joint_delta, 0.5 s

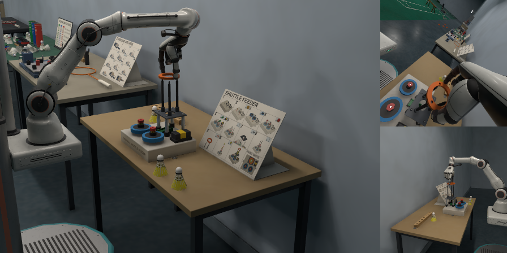R joints 23 32 57 -14 132 -157, 618 -110 351, 0 0 -100, -1 100 0, 62, tips 21 10 177, 21 123 178, 9 64 89, -15 61 80, -32 60 72. Torso joints 444. Base. Camera -409 -1990 875, 49 80 -35, 86 -52 0

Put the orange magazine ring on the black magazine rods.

R497497510509477516485t500510500i500489500m500500500r500500500l501500500 B500500500
